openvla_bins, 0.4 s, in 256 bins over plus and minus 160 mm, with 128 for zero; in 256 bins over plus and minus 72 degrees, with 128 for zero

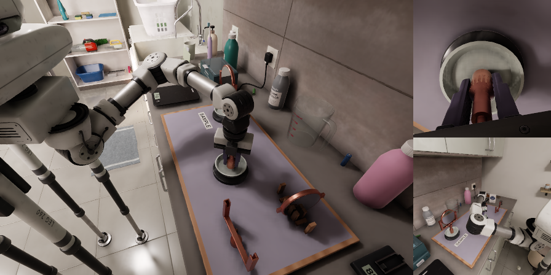R 82 81 664, 1 74 68, 96 18 -21, 27. Base. Camera 572, -1 -74 -67

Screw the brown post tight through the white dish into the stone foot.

128 129 127 128 151 149 46 128 128 128
